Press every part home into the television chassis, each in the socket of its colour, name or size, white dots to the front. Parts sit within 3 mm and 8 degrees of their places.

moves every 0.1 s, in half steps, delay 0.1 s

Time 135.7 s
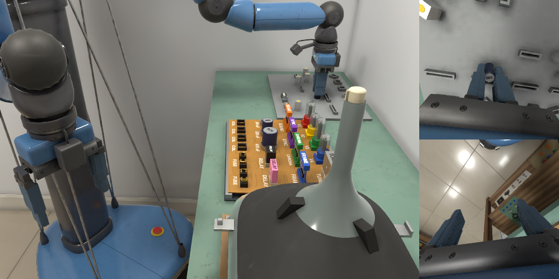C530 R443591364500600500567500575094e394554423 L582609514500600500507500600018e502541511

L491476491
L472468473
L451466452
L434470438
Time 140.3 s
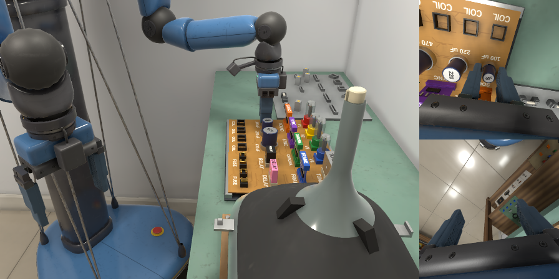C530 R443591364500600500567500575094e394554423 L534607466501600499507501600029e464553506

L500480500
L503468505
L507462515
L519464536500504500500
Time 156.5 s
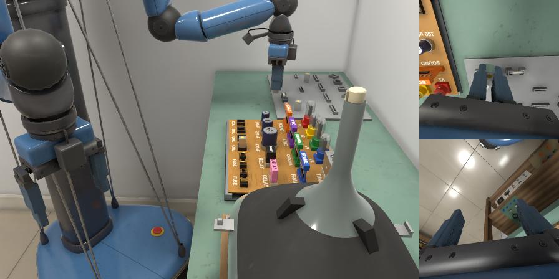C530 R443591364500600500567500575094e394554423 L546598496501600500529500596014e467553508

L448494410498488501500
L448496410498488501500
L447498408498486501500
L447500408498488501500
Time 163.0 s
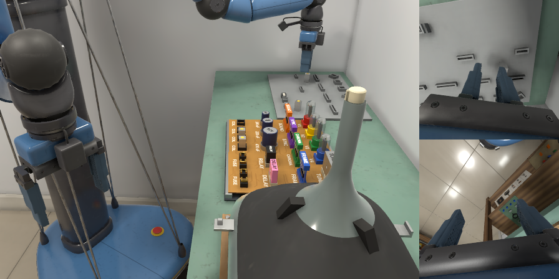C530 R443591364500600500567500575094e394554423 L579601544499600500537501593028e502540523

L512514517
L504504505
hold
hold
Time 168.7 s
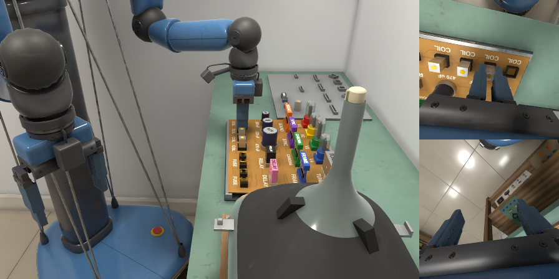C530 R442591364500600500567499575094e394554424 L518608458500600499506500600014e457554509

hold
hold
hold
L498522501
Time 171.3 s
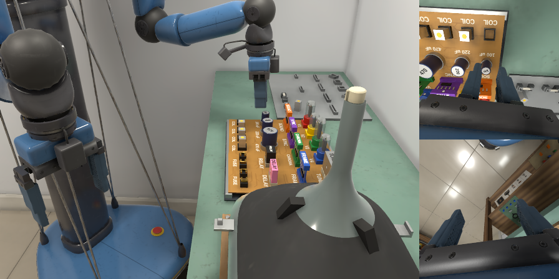C530 R443591364500600500567500575094e394554423 L533597470509600497523501597028e459554509

L584502563496528482500
L584508563494528483500
L577514557495524485500
L567520551496520486500
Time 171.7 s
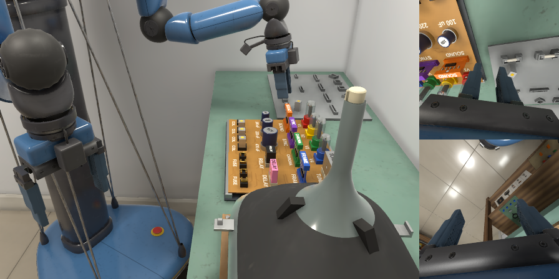C530 R443591364500600500567500575094e394554423 L551598483520597489543501590028e463554508

L550524537496514491500
L525524521497508495500
L510516508
L501508502
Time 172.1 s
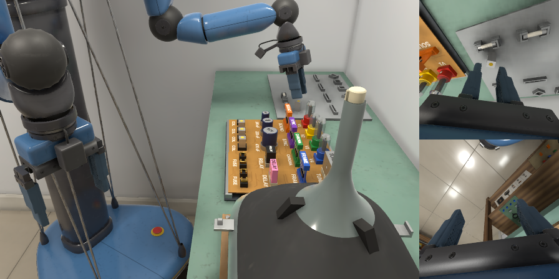C530 R443591364500600500567500575094e394554423 L562602492524596484552501585028e468553509

hold
hold
hold
L503512497
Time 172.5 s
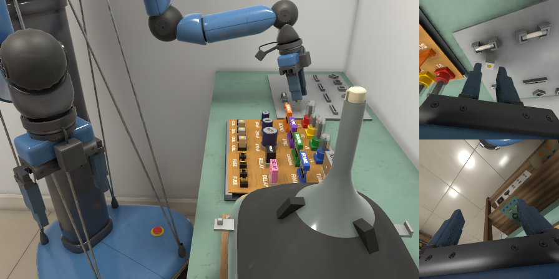C530 R443591364500600500567500575094e394554423 L562603492525595484553500585028e468553509

L505524496
L503526497
L500524500
L498516501
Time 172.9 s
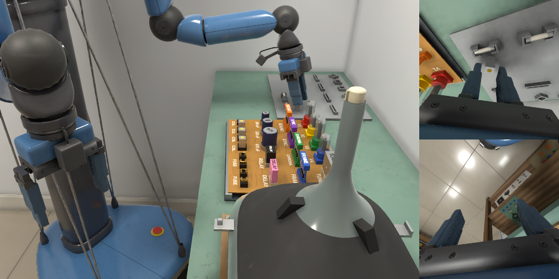C530 R443591364500600500567500575094e394554423 L563608491525596484553500585028e469553509

hold
hold
L500498500500500500471
hold
hold
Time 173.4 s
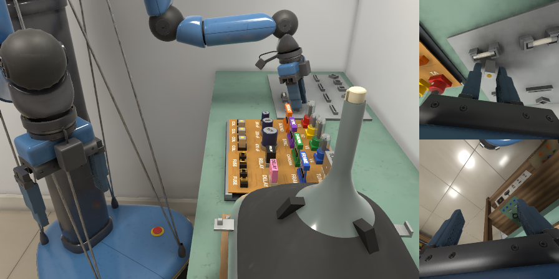C530 R443591364500600500567500575094e394554423 L563610492525596484553500585028e468553509

hold
hold
hold
L500498500
L499488498
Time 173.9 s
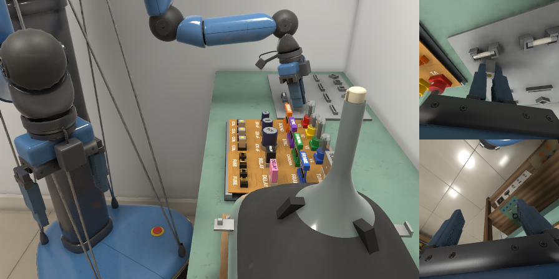C530 R443591364500600500567500575094e394554423 L563609492525596484553500585014e468553509

L494476496
L474464488500494500500
L453458475500486500500
L432462463500478500500
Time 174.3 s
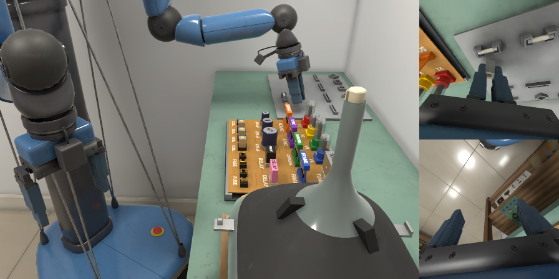C530 R443591364500600500567500575094e394554423 L560605490525595485551500586014e466553509

L417472454500472500500
L409482451500470500500
L409490451498468501500
L409496451498468501500
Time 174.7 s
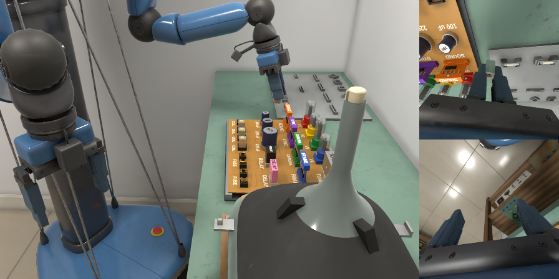C530 R443591364500600500567500575094e394554423 L543598481528595491534499594014e452554512

L412502452498470501500
L422512459498474501500
L438522467499480503500
L462526480499490503500
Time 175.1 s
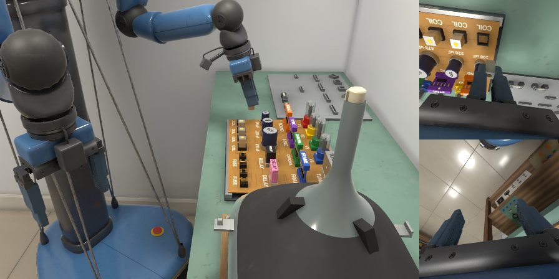C530 R443591364500600500567500575094e394554423 L524598471530595497511500599014e443552520

L485526491500496500500
L497516497
hold
hold
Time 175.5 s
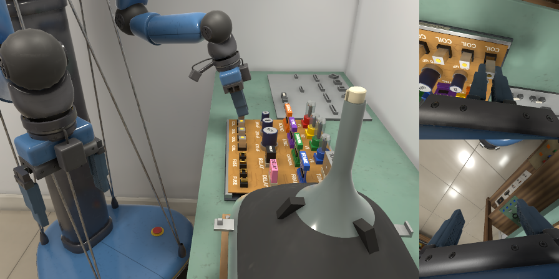C530 R443591364500600500567500575094e394554423 L519603468530595498506500600014e442552523

L499502498
L497506499
L498510501
L498512501
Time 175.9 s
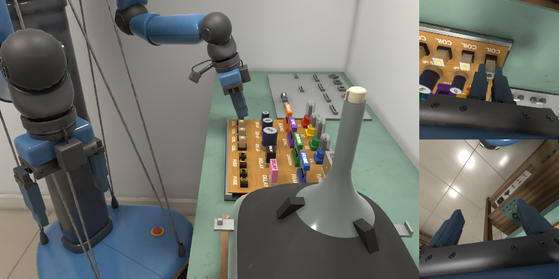C530 R443591364500600500567500575094e394554423 L519604468530595498506500600014e442552523

L498516501
L496522502
L495532504499500503500
L494538505
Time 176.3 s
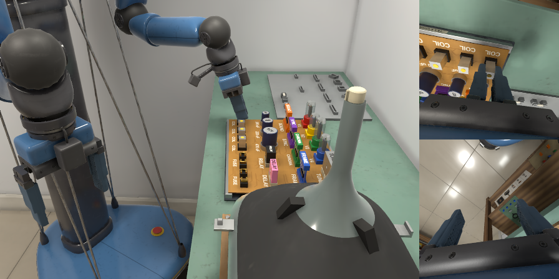C530 R443591364500600500567500575094e394554424 L519607468531595498506500600014e442552523

L492534506
hold
hold
L495522503
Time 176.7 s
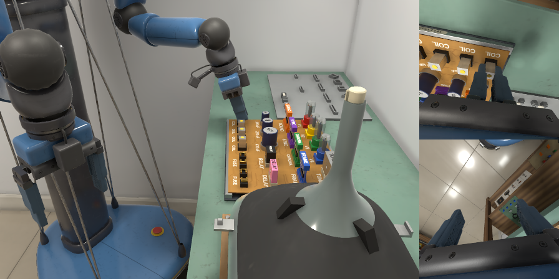C530 R442591364500600500567499575094e394554424 L519607468532595497506501600014e442552523

L496510502
L498502501
L498498501
L498496501
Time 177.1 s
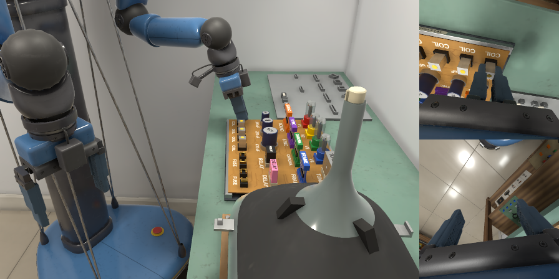C530 R443591364500600500567500575094e394554423 L519607468530595498506501600014e442552523

hold
hold
L498496501501500502511
hold
hold
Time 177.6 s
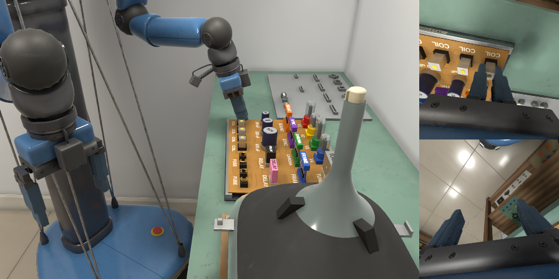C530 R443591364500600500567500575094e394554423 L519607468529596498506501600014e442552523

hold
hold
hold
L500498500
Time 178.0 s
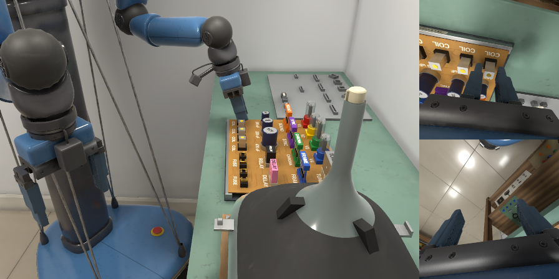C530 R443591364500600500567500575094e394554423 L519607468529596498506500600025e442552523

L500486500
L502474499
L504466505501494502500
L511464510501488506500
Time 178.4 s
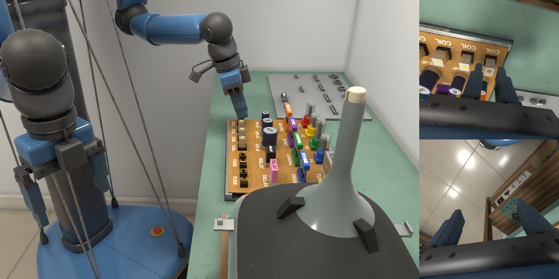C530 R443591364500600500567500575094e394554423 L519604468529596498506500600025e442552522

L518474516500480513500
L523484520499472516497
L523492522499468518500
L523496522498468519500
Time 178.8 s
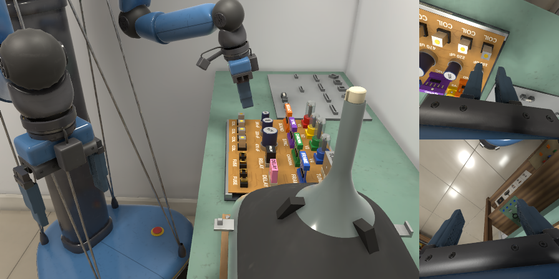C530 R443591364500600500567500575094e394554423 L522598471521598501491501600025e446553517

L523498520496468520500
L520498519496468520500
L519500518495468518500
L521500517492466517500
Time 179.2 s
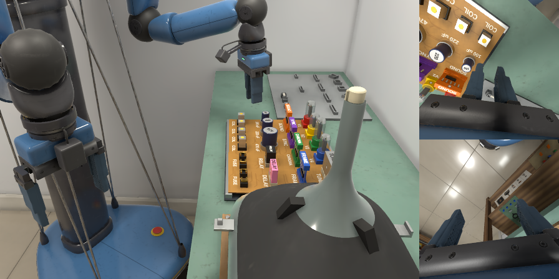C530 R443591364500600500567500575094e394554423 L527597476505600502467500594022e454554511

L521500517492466517500
L520500515490468518500
L520500515490468516500
L522500514489468514500
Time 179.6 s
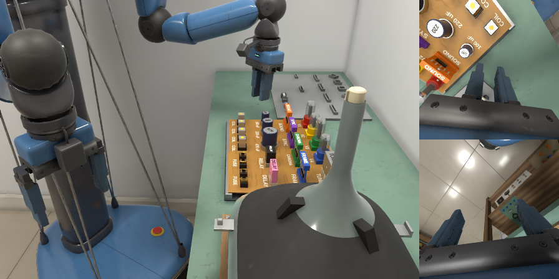C530 R443591364500600500567500575094e394554423 L532597480492600495444500583022e462554508

L521502512487468515500
L521502512486468513500
L522502514485468511500
L522502514485466511500
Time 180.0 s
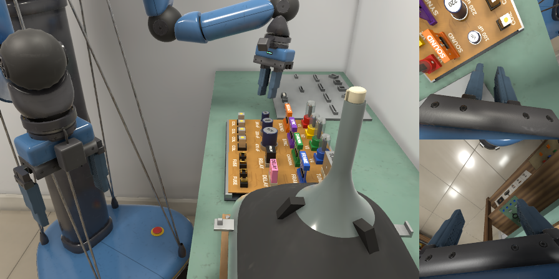C530 R443591364500600500567500575094e394554423 L536598482485598484427500569022e468553508

L524500513485466511500
L526502512484468509500
L526504512484468508500
L528504513483468506500
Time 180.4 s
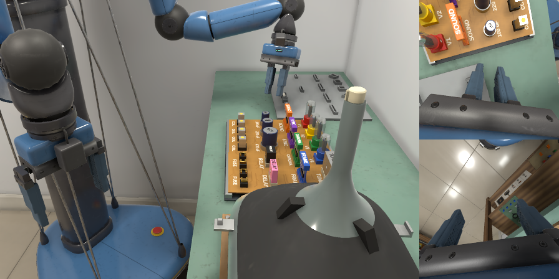C530 R443591364500600500567500575094e394554423 L542598485483593467411500546022e473552509

L531506514481468507500
L529508515481468507500
L530512517484470503500
L529516515485474500500
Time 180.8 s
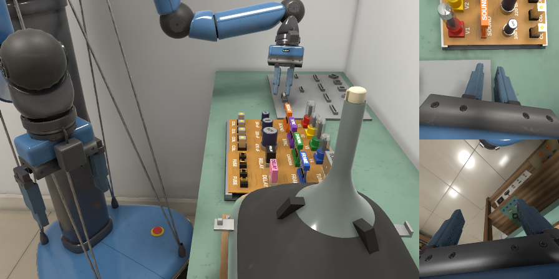C530 R443591364500600500567500575094e394554423 L548600489488586450403499522022e476552512

L520520511489482501500
L510520507496488500500
L503512503
hold
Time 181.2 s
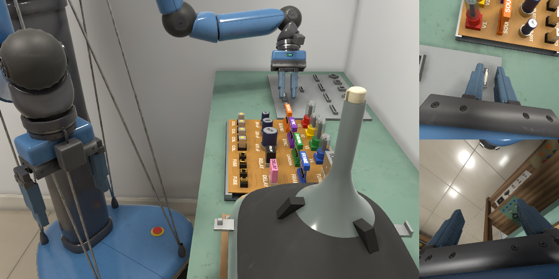C530 R443591364500600500567500575094e394554423 L553604491496581442400500508022e477551513

L500500500500500500500
hold
L500502500
L500510500
L501518497
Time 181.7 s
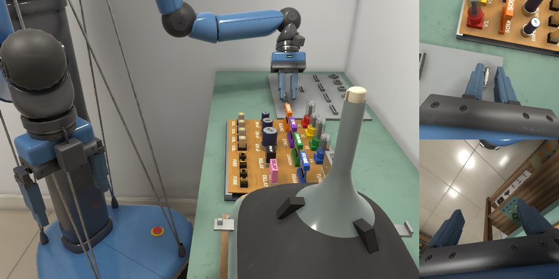C530 R443591364500600500567500575094e394554423 L553604491496581442400500507022e477551513

L501520497
L500520500
L500512500
hold
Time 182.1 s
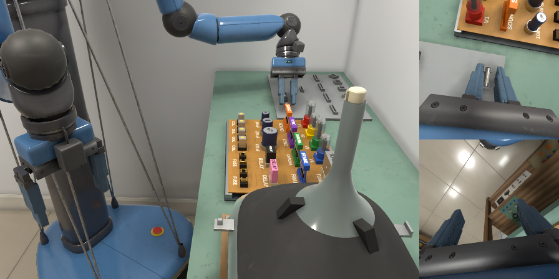C530 R443591364500600500567500575094e394554423 L553609491496581442400500507022e477551513

hold
L500500500500500500477
hold
hold
hold
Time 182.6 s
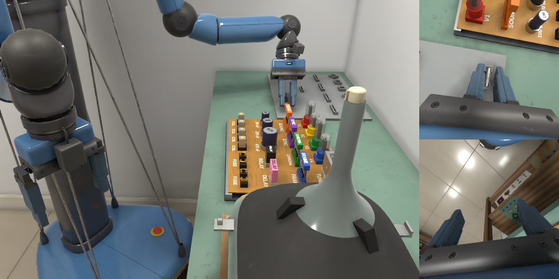C530 R443591364500600500567500575094e394554423 L553609491496581442400500507012e477551513

hold
hold
L500496500
L500486500
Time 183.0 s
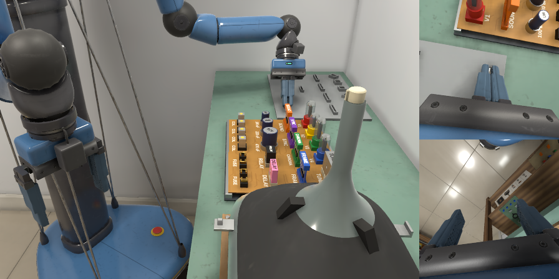C530 R443591364500600500567500575094e394554423 L553609491496581442400500507005e477551513

L498474496
L491460480
L481450458
L470454435
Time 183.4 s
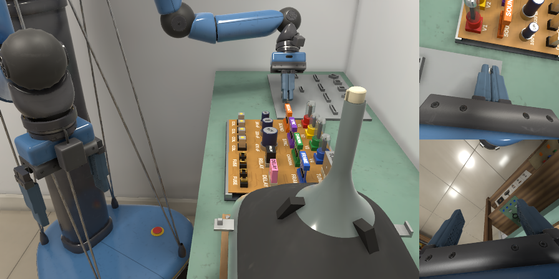C530 R443591364500600500567500575094e394554423 L552602488496582442400500507005e476552513

L461462415
L457472405
L455480402
L457488401
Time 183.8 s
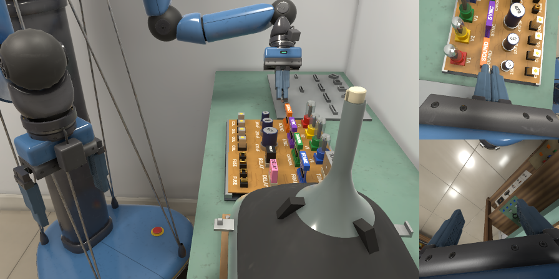C530 R443591364500600500567500575094e394554423 L544595469496582443400500507005e468553510

L457492401
L457494401
L455496402
L455498402
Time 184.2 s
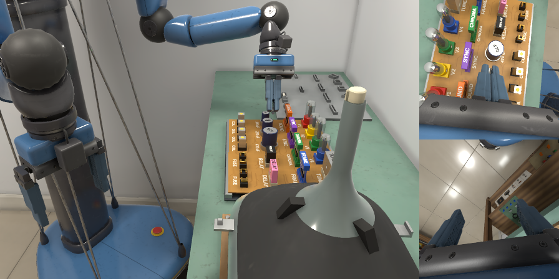C530 R443591364500600500567500575094e394554423 L534593447496582443400500507005e462554508

L457500401
L457504401
L457506401
L459510400
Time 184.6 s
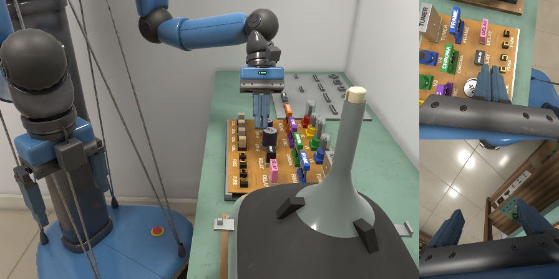C530 R443591364500600500567500575094e394554423 L524594426496582443400500507005e462554507

L458518405
L463528416
L471536432
L483536459
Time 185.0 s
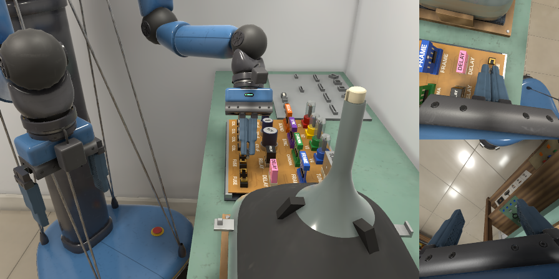C530 R443591364500600500567500575094e394554423 L516597408496582442400500507005e465553501

L494530483
L498518496
hold
L501500502
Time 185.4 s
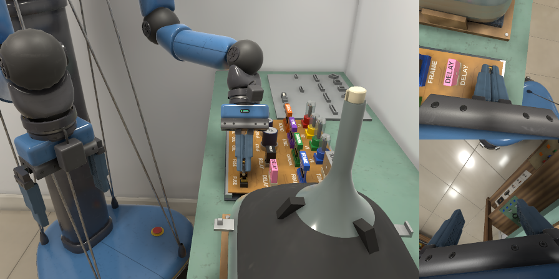C530 R443591364500600500567500575094e394554423 L514604402496581442400500507005e466553498

hold
hold
L502504499500498500500
L500508500
L500510500
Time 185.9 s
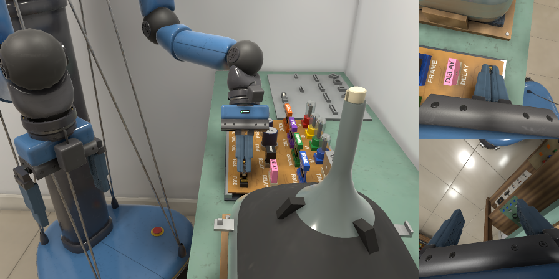C530 R443591364500600500567500575094e394554423 L514604402496581442400500506005e466553498

L499512503
L498512505
L494516507
L493522510
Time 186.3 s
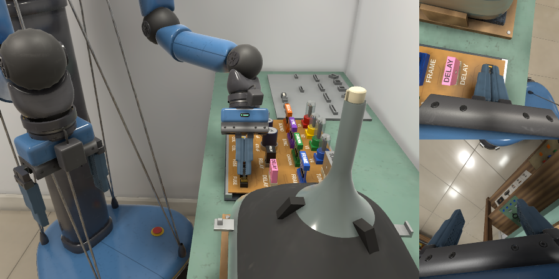C530 R443591364500600500567500575094e394554423 L514606402497581442400500506005e466553499

L492528510
L492528510503500503500
L493526510
hold
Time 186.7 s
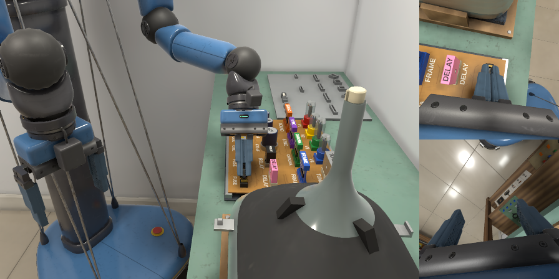C530 R443591364500600500567500575094e394554423 L514607403498580440400501505005e465553499

hold
L494518507
L496510506
L497502503
L498498501
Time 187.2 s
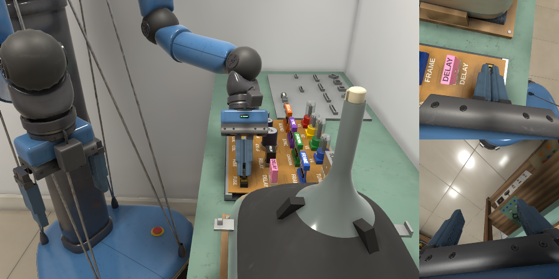C530 R443591364500600501567500575094e394554424 L514607403497580441400500506005e465553499

L498496501
hold
hold
L499496503500500500516
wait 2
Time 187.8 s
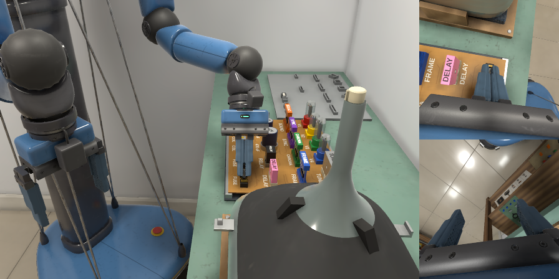C530 R443591364500600500567500575094e394554423 L514607403497581441400500506005e465553499

hold
hold
hold
L500498500
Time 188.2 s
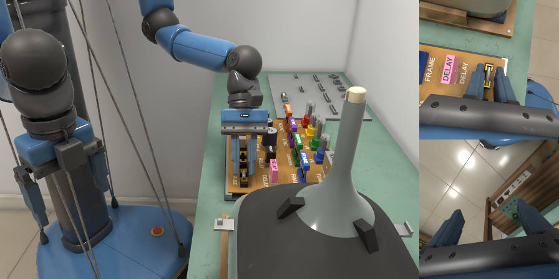C530 R443591364500600500567500575094e394554423 L514606403497581442400500506021e465553499

L502486499
L503474505
L510464526
L519460551500500500503
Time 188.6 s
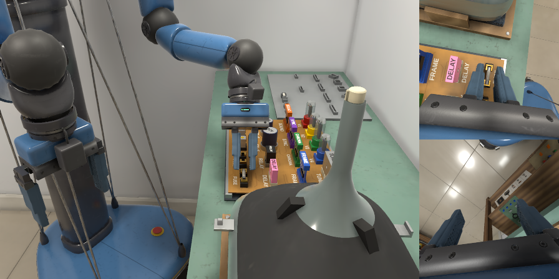C530 R443591364500600501567500575094e394554423 L514603404497581442400500506021e465553499

L529466577
L534476594
L538486601
L540492602
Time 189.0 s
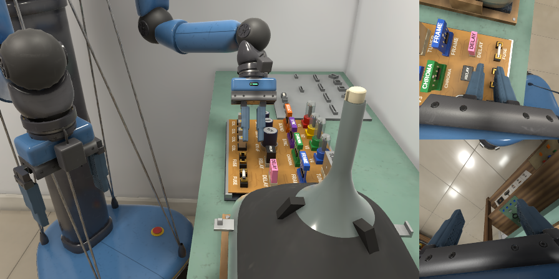C530 R443591364500600500567500575094e394554423 L521596422497581441400500506024e461554506

L539496603
L538498601
L540500602502502499500
L540502602
